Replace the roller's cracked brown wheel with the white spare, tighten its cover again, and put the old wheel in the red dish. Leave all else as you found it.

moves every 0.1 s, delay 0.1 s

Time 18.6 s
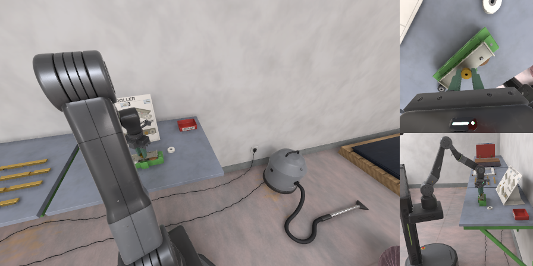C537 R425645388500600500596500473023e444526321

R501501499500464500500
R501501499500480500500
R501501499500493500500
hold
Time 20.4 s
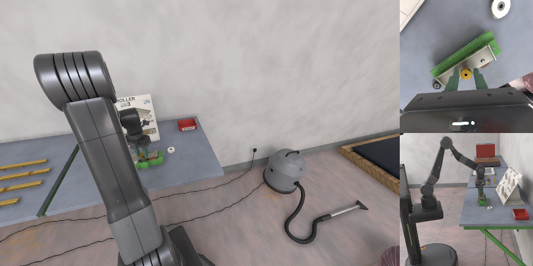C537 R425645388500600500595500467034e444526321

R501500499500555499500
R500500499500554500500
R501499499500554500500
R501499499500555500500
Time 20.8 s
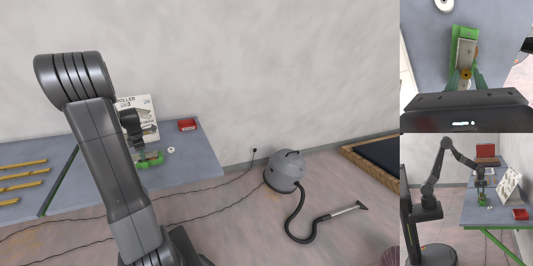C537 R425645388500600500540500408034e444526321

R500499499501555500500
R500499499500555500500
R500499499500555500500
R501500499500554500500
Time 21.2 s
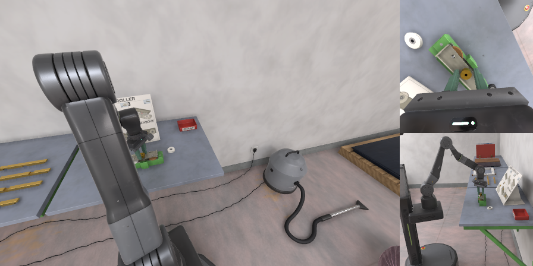C537 R425645388500600500459500409034e444526321

R500500499500554500500
R500499499500555500500
R500499499500555500500
R501499499500555500500
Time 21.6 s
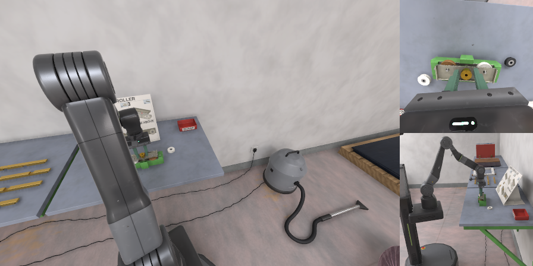C537 R425645388500600500409500459034e444526321

R501500499500555500500
R500500499500554500500
R500499499500554500500
R500499499500555500500
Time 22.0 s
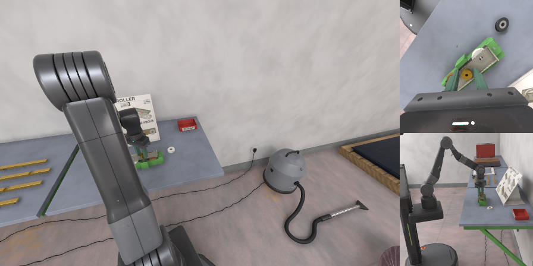C537 R425645388500600500413500549034e444526321

R501499499501555500500
R501499499501555500500
R500499499500555500500
R500499499500553500500
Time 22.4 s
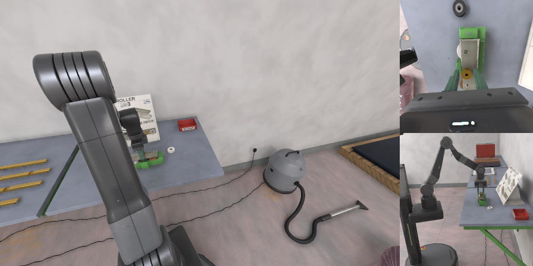C537 R425645388500600500478500597034e444526321

R501500499500545500500
R501500499500536500500
R500499499500520500500
R500499499501506500500
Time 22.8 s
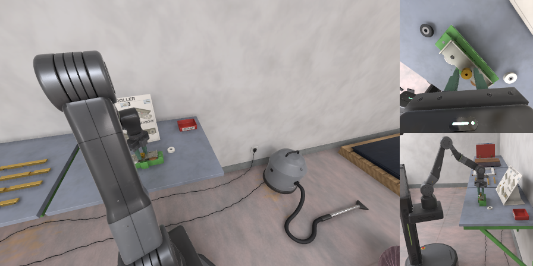C537 R425645388500600499545500589034e444526321

R500499499501501500500
hold
hold
R501499499500500500466
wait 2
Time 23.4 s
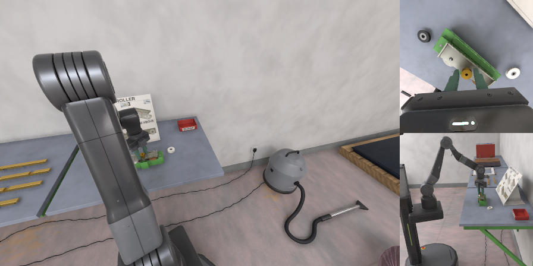C537 R425645388500600500550500587034e444526321

hold
hold
hold
R500500499500497500500
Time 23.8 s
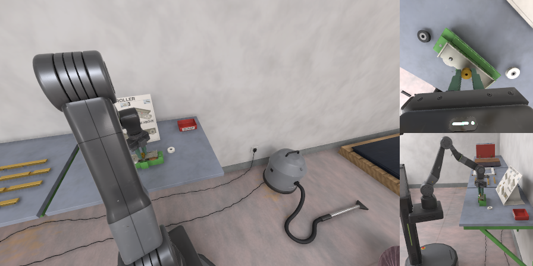C537 R425645388500600500550500587023e444526321

R500500499500485500500
R500500499500472500500
R500500499500459500500
R500500499500449500500
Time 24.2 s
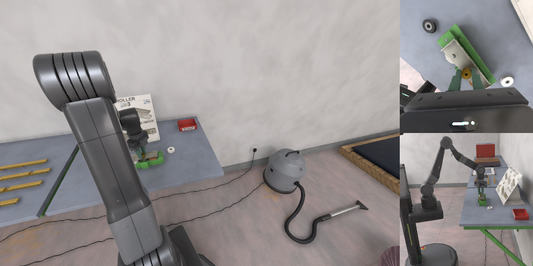C537 R425645388500600500530500595023e444526321

R500500499500446500500
R500500499500446500500
R500500498500445500500
R500500498500445500500
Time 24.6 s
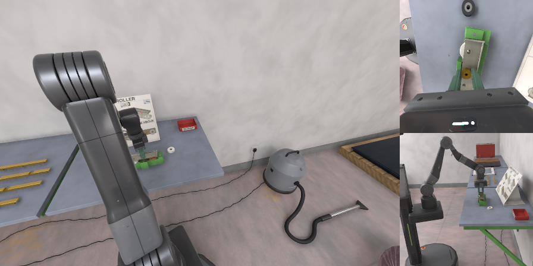C537 R425645388500600500444500583023e444526321

R500500498500445500500
R500500498499445500500
R500500498499445500500
R501500498500446500500
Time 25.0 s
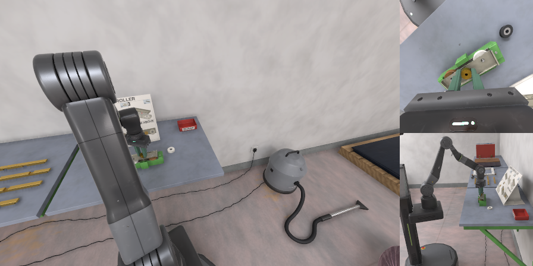C537 R425645389500600500401500514023e444526321

R501500498500446500500
R501500498500445500500
R501500498500445500500
R501500498500445500500
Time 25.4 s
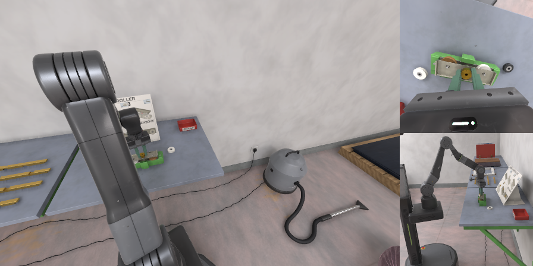C537 R425645388500600500416500445023e444526321

R501500498500445500500
R501500498500445499500
R501500498500445499500
R501500499500446500500
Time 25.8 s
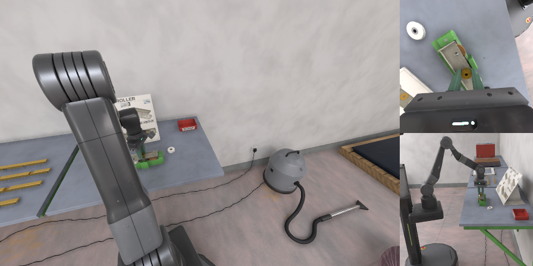C537 R425645388500600500495500400023e444526321

R501500499500446500500
R501500499500445500500
R501500499500445500500
R501500499500445500500
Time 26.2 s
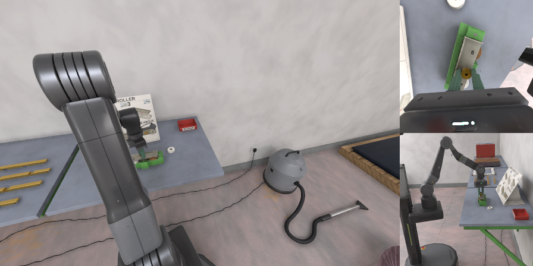C537 R425645388500600500570500429023e444526321

R501500499500445500500
R501500499500447500500
R501500499500454500500
R501500499500464500500
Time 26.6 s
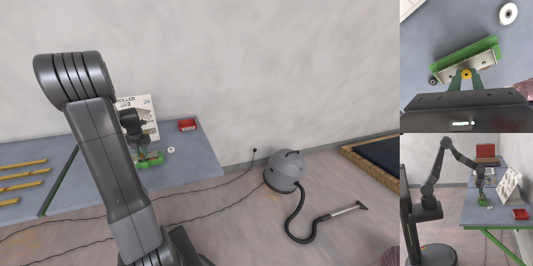C537 R425645388500600500600500501023e444526321

R501501499500480500500
hold
R500501499500499500500
hold
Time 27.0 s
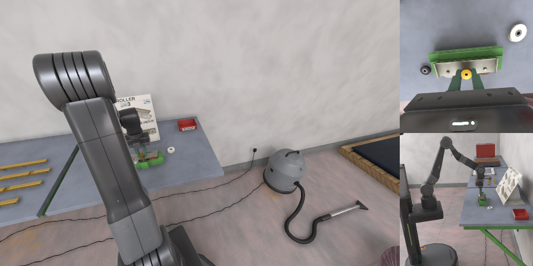C537 R425645388500600500597500526023e444526321

R500501499500500500511
hold
R501501499500501500500
hold
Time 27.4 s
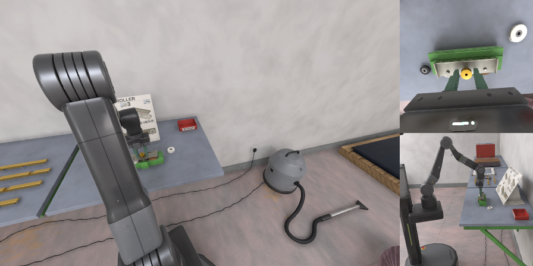C537 R425645388500600500596500527034e444526321

R500499499500503500500
R500498499500515500500
R500499499500528500500
R500499500501541500500
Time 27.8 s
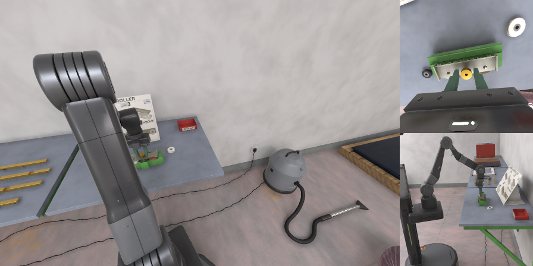C537 R425645388500600500599500517034e444526321

R500499500501551500500
R501499499500554500500
R501500499500554500500
R500500499500555500500
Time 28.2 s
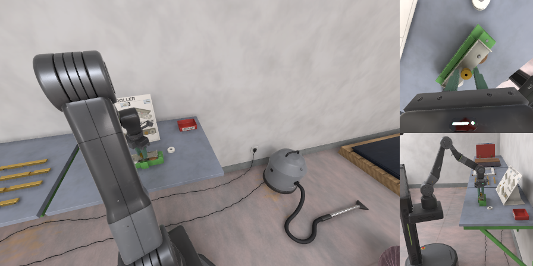C537 R425645388500600500580500440034e444526321

R500499498500555500500
R501499499500555500500
R501499499500555500500
R500499499500554500500
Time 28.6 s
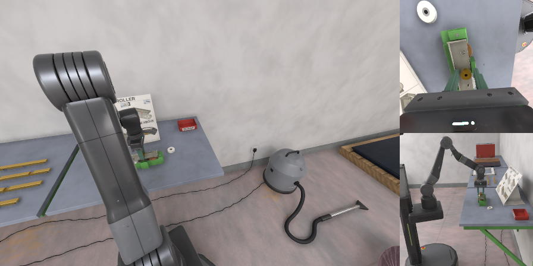C537 R425645388500600500509500400034e444526321

R500499499500554500500
R500500499500555500500
R501500499500555500500
R501499499500555500500
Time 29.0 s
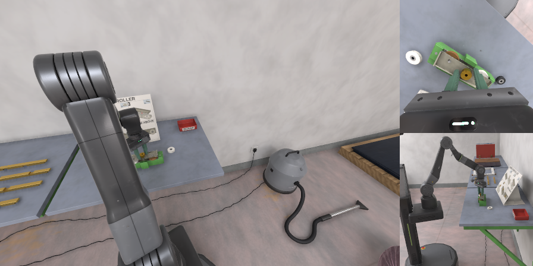C537 R425645388500600500433500426034e444526321

R500499499500555500500
R500499499500554500500
R500499499500554500500
R501499499500555500500
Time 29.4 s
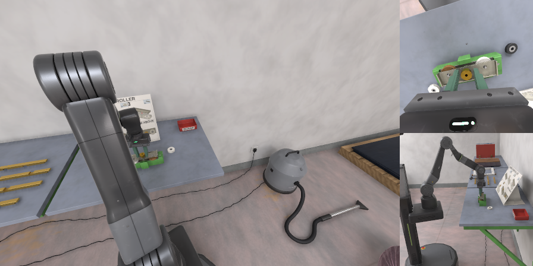C537 R425645388500600500400500499034e444526321

R501500499500555500500
R500500499500555500500
R500499499500554500500
R500499499501554500500
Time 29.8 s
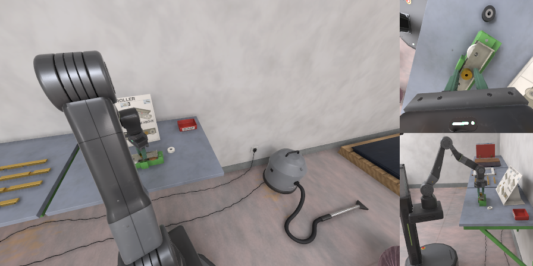C537 R425645388500600499432500574034e444526321

R501499499501555500500
R500499499500555500500
R500499499500553500500
R500500499500546500500
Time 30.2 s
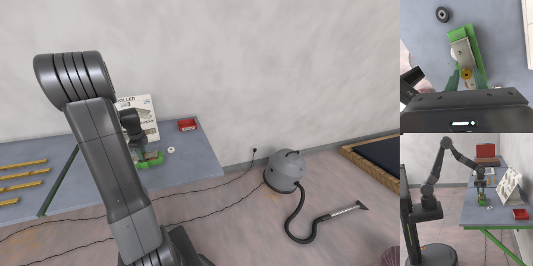C537 R425645388500600500508500600034e444526321

R501500499500536500500
R501499499500520500500
hold
R500499499500501500500
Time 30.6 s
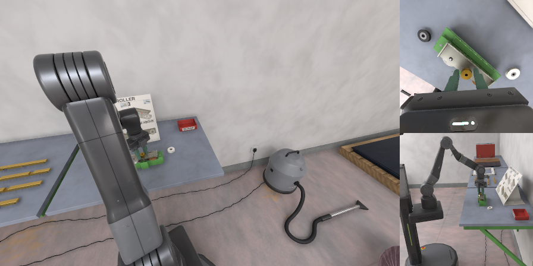C537 R425645388500600500550500587034e444526321

hold
hold
R501499499501500500466
hold
hold
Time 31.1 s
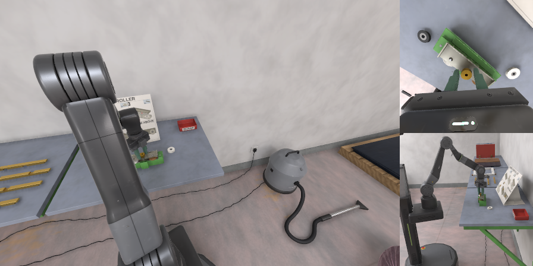C537 R425645388500600500550500586034e444526321

R500500499
R500500499500497500500
R500500499500485500500
R500500499500471500500
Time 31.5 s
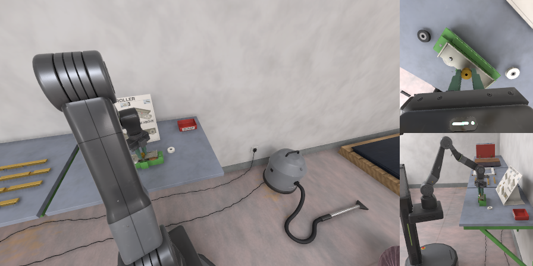C537 R425645388500600500549500587023e444526321

R500500499500459500500
R500500499500450500500
R500500499500446500500
R500500498500445500500
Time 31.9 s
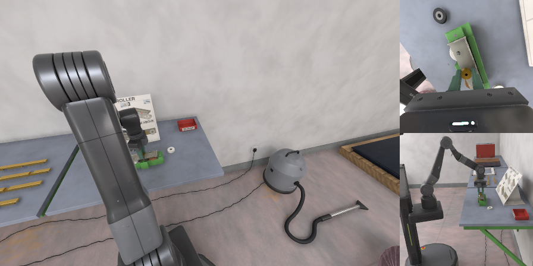C537 R425645388500600500492500600023e444526321

R500500498500445500500
R500500498499445500500
R500500498499446500500
R500500498500446500500
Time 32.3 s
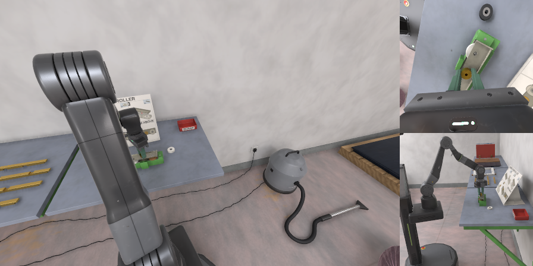C537 R425645388500600500428500569023e444526321

R500500498500445500500
R501500498500445500500
R501500498500445500500
R501500498500445499500
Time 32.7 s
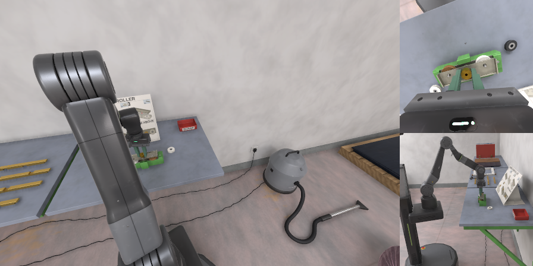C537 R425645389500600500401500484023e444526321

R501500498500445499500
R501500498500445500500
R501500498500446500500
R501500498500446500500
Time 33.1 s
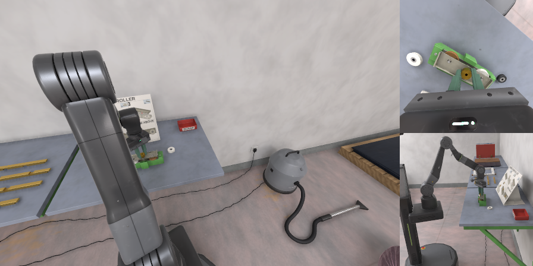C537 R425645388500600500446500416023e444526321

R501500498500445500500
R501500498500445500500
R501500499500445500500
R501500499500445500500
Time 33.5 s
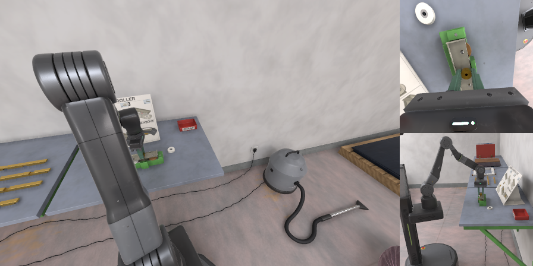C537 R425645388500600500525500403023e444526321

R501500499500445500500
R501500499500445500500
R501500499500446500500
R501500499500447500500
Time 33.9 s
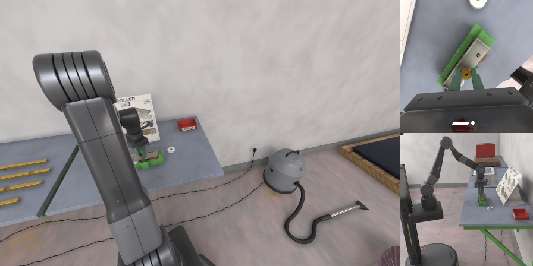C537 R425645388500600500583500445023e444526321

R501500499500454500500
R501500499500464500500
R501500499500480500500
R501500499500493500500
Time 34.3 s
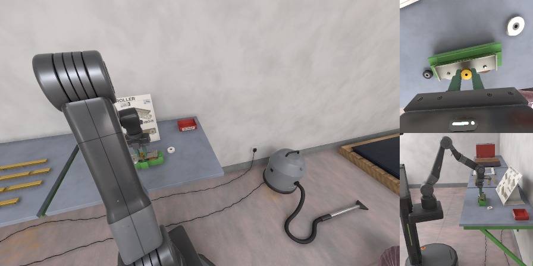C537 R425645388500600500598500520023e444526321

hold
hold
R500501499500500500511
hold
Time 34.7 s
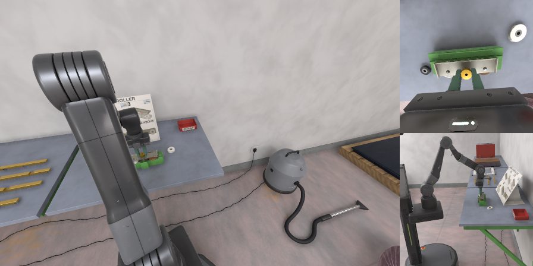C537 R425645388500600500596500526023e444526321

hold
hold
R501499499500503500500
R501498499500514500500
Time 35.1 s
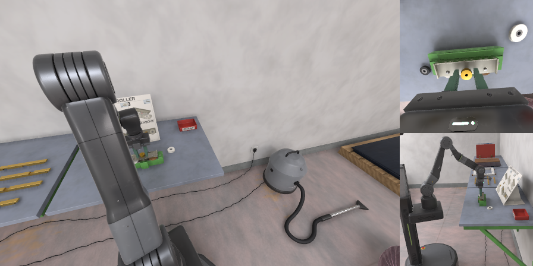C537 R425645388500600500597500526034e444526321

R500499500500526500500
R500499500500538500500
R500499499500547500500
R501499499501550500500
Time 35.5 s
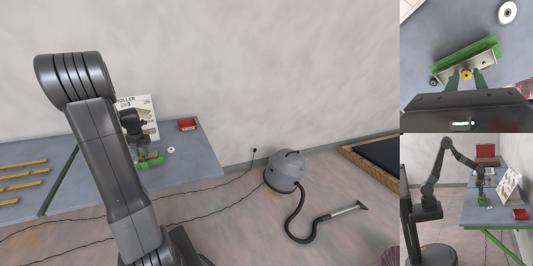C537 R425645388500600500598500481034e444526321

R501500499501550500500
R500499499500551500500
R500499499500551500500
R500499499500550500500
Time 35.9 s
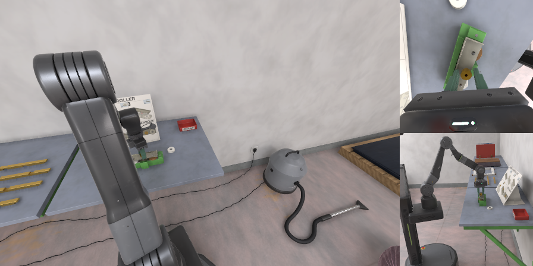C537 R425645388500600500565500424034e444526321

R500500498500550500500
R501500499500551500500
R501499499500551500500
R500499499500551500500
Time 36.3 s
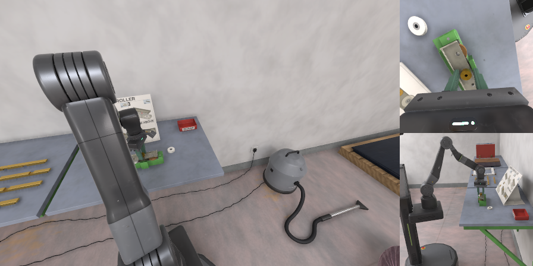C537 R425645388500600500484500401034e444526321

R500499499500551500500
R500499499500550500500
R501499499500550500500
R501500499500551500500
